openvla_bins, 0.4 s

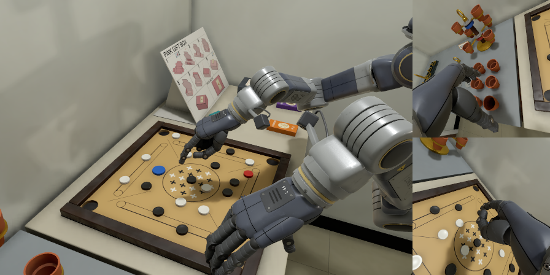R 2 55 780, -13 83 54, -99 -9 -11, 0, tips 33 78 95, 29 110 121, 5 41 64, -10 37 59, -22 37 54. L 68 167 460, -4 84 54, 99 -4 15, 96, tips 15 12 123, 21 -106 124, 4 -106 125, -13 -107 122, -28 -104 102. Base. Camera 614, 5 -84 -54

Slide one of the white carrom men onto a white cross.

120 187 156 127 131 142 0 128 128 128 128 128 128 128 128 128 128 128 128 128 128 128 128 128 128 128 128 128 255 128 128 128 128 128 128 128 128 128 128 128 128 128 128 128 128 128 128
